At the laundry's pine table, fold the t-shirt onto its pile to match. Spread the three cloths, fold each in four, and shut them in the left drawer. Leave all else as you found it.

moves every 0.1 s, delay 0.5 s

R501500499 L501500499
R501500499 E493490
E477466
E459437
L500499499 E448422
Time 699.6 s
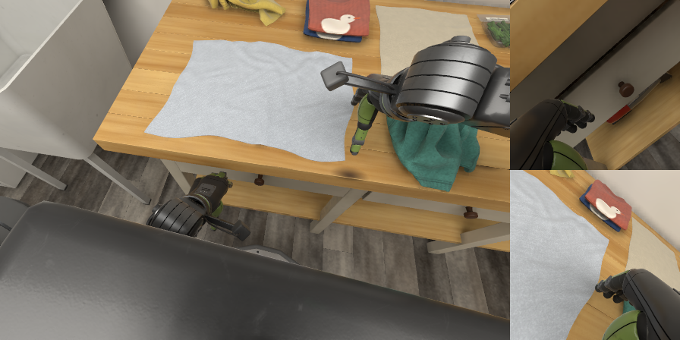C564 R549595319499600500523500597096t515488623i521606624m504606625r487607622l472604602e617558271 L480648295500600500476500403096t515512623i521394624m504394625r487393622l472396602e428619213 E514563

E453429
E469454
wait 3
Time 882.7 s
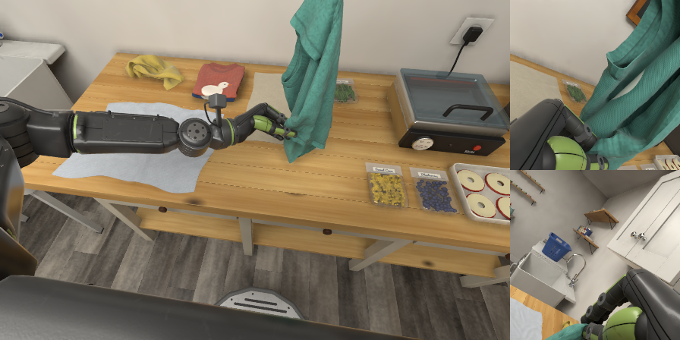C557 R531537356441578519425438524000t515541625i523552626m508552626r488547621l472549609e602557286 L522607342593531479478500402000t514461626i521449626m504450627r487452622l473451609e403569303 E508556

R503501494500509500500 L484491497501500503500i496526486
R504502494500510500500e509500492 L483488498501500503500
R505501494501511500500e510499491 L483487499501501503500
R505501494501512500500e510500490 L483487500501501503500
R505502494500511500500e508499492 L484487501503501504500
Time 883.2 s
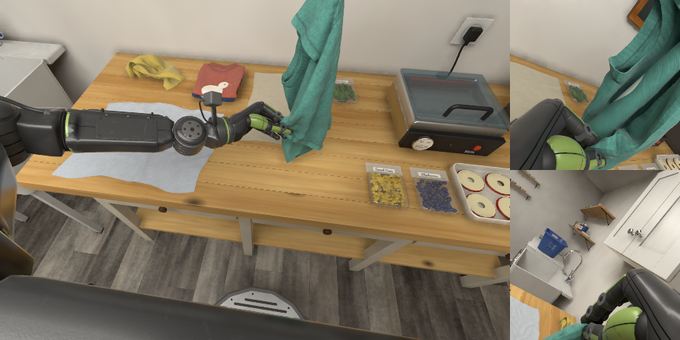C557 R532537356442579522426439528000t515541625i523552626m508552626r488547621l472549609e604557285 L519605342593532479478500402000t513456625i522450626m504450627r487453622l473451609e401567302 E508556

R505502494499510499500 L486485501505501506500
R506503494499509499500 L487484501506501507500
R506502494499509499500 L487482502507502507500
R506503494499510499500 L487483502507502507500
R506503494499510499500 L487483502507502507500
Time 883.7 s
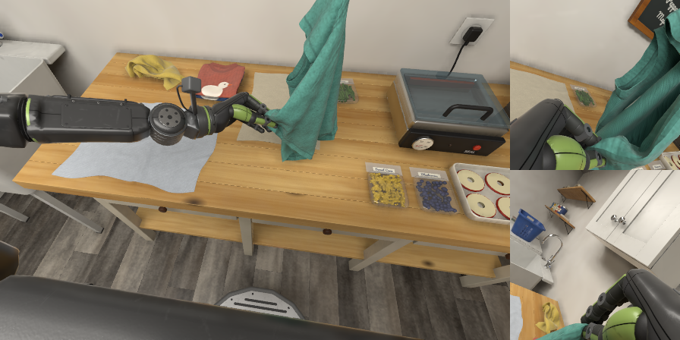C557 R534538354448579533433438542000t515541625i523552626m508552626r488547621l472549609e612558278 L509600343591537480478500402000t513456625i522450626m504450627r487453622l473451609e394558298 E508556

R507503493499509499500 L488482503507502507500
R507503494499509499500 L490481503507502507500
R506503494499509499500 L491482503506501507500
R506503494500508499500 L493484502505501506500
R504502495500505499500 L495488502504501504500
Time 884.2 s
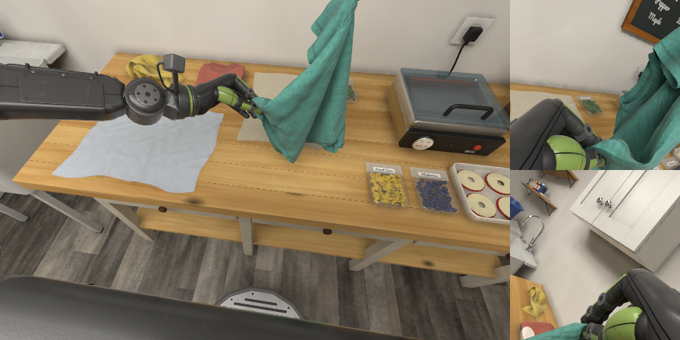C557 R538539352456580540441440554000t515541625i522552626m508552626r488547621l472549609e617555272 L501591345585550483475509404000t513455625i522450626m504450627r487453622l473451609e391544295 E508556

R503502496499503499500 L497492501503501503500
R501501498499502500500 L498496500
R500501498500501500500
hold
hold
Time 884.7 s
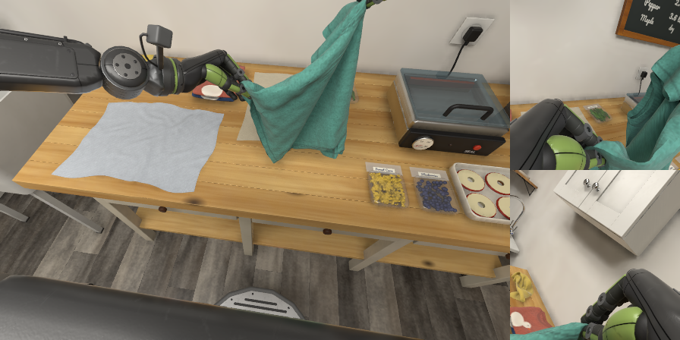C557 R542541350464581545449442564000t515541625i522552626m508552626r488547621l472549609e621553267 L496583348578561487471516406000t513455625i522450626m504450627r487453622l473451609e391531291 E508556

hold
hold
hold
R499499499
hold
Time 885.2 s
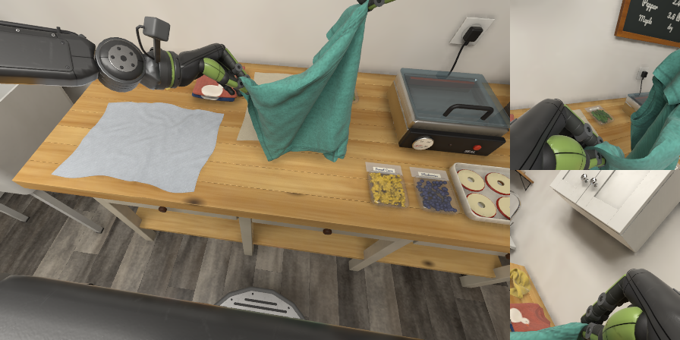C557 R542541349465582546450443565000t515541625i523552626m508552626r488547621l472549609e621553266 L495581349577563487470517406000t513455625i522450626m504450627r487453622l473451609e391529290 E508556

R499500498
L500500497
hold
L500500498
hold
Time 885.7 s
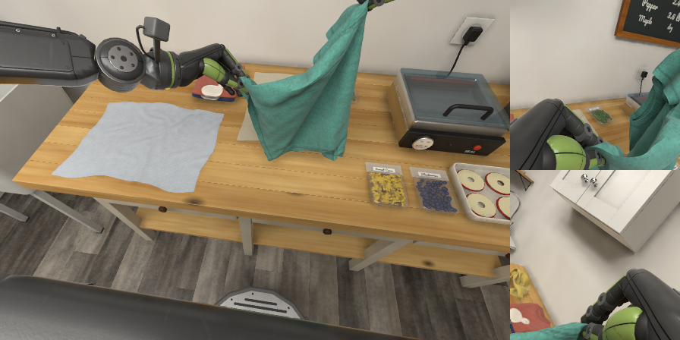C557 R542541350465582545450443565000t515541625i522552626m508552626r488547621l472549609e621553266 L495582349577563487470517406000t513455625i522450626m504450627r487453622l473451609e391529290 E508556

hold
hold
hold
hold
hold
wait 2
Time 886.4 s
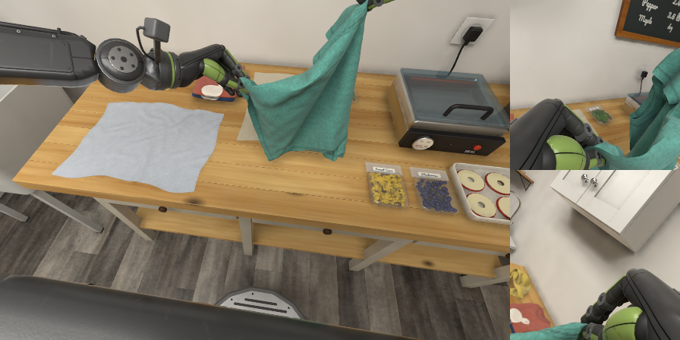C557 R542541350465582546450443565000t515541625i522552626m508552626r488547621l472549609e621553266 L495582349577563487470517406000t513455625i522450626m504450627r487453622l473451609e391529290 E508556

L500499497
hold
L501499496
L501500496501501500500
hold
L501500497
L502499497500500500500
hold
L500500497
L500500497e503507507
L500500498e496526507
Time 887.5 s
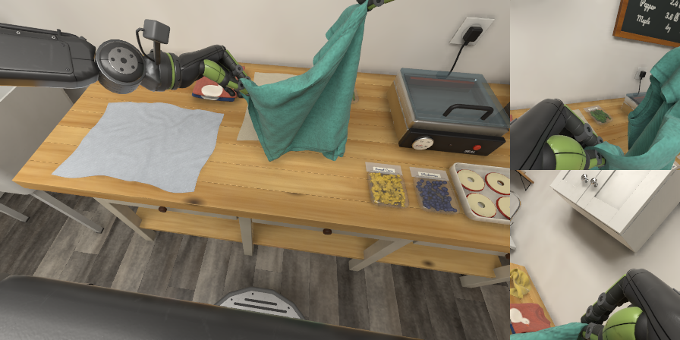C557 R542541350465582546450443565000t515541625i522552626m508552626r488547621l472549609e621553266 L495582348577563487470518406000t513455625i522450626m504450627r487453622l473451609e391529290 E508556

Le492537505
L497500501e491543504
L495499504e489547502
L495500505e491548502
L498501500e500534505
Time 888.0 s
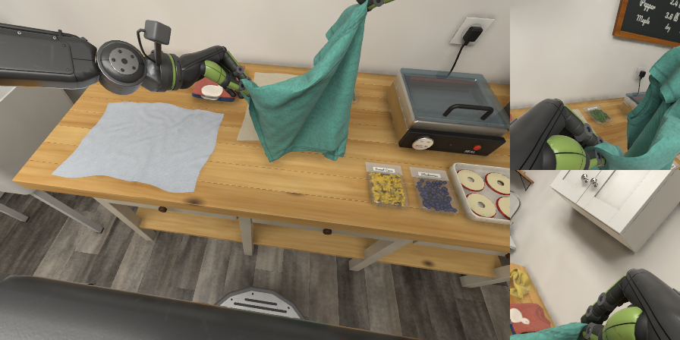C557 R542542350465582545450443565000t515541625i522552626m508552626r488547621l472549609e621553266 L496582347577563487470517406000t513455625i522450626m504450627r487453622l473451609e391529290 E508556

L502499496e503524506
L502499497501500500500e503523506
hold
hold
Re497502506 L501498498e506530505
